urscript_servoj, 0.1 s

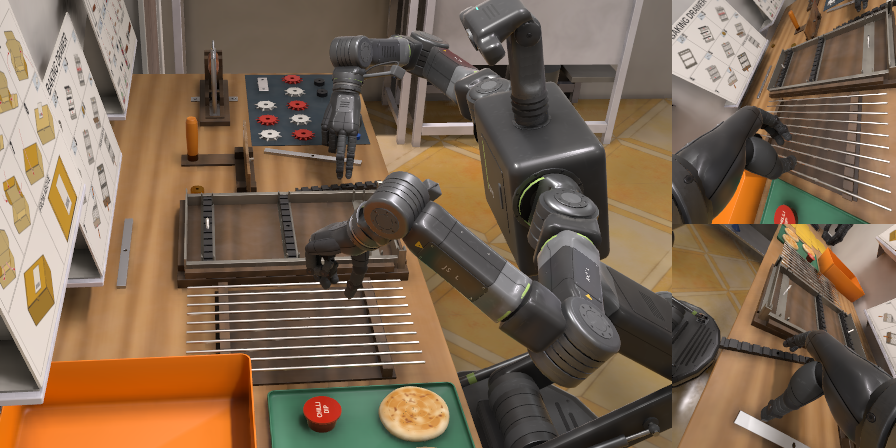R joints 84 78 -52 127 115 -74 -27, 378 -231 870, -1 0 -100, 24 97 0, 96, tips 16 -12 123, 24 105 124, 6 106 125, -10 40 65, -22 39 59. L joints 110 77 -64 103 111 -85 -17, 467 339 970, 0 0 -100, -65 76 0, 24, tips 15 -27 125, 24 -66 125, 6 -67 125, -10 -41 66, -22 -39 60. Torso joints 131. Base. Camera 639 1454 1803, -12 -83 -54, -99 11 5
servoj([1.4645, 1.3615, -0.9072, 2.2188, 1.9992, -1.2901, -0.4699]) # right
rq_move(0) # right
set_thumb([0.016, -0.012, 0.123]) # right
set_index([0.024, 0.105, 0.124]) # right
set_middle([0.006, 0.106, 0.125]) # right
set_ring([-0.010, 0.040, 0.065]) # right
set_little([-0.022, 0.039, 0.059]) # right
servoj([1.9124, 1.3356, -1.1111, 1.7965, 1.9447, -1.4851, -0.2999]) # left
rq_move(192) # left
set_thumb([0.015, -0.027, 0.125]) # left
set_index([0.024, -0.066, 0.125]) # left
set_middle([0.006, -0.067, 0.125]) # left
set_ring([-0.010, -0.041, 0.066]) # left
set_little([-0.022, -0.039, 0.060]) # left
set_torso([0.131])
set_base([0.000, 0.000, 0.0000])

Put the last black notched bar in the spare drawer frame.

servoj([1.4627, 1.3389, -0.9039, 2.2040, 2.0194, -1.2976, -0.5058]) # right
rq_move(31) # right
set_thumb([0.015, 0.000, 0.124]) # right
set_index([0.024, 0.093, 0.126]) # right
set_middle([0.006, 0.096, 0.125]) # right
set_little([-0.021, 0.039, 0.059]) # right
set_thumb([0.015, -0.028, 0.125]) # left
set_index([0.023, -0.066, 0.125]) # left
set_ring([-0.010, -0.041, 0.065]) # left
set_base([0.000, 0.000, -0.0001])
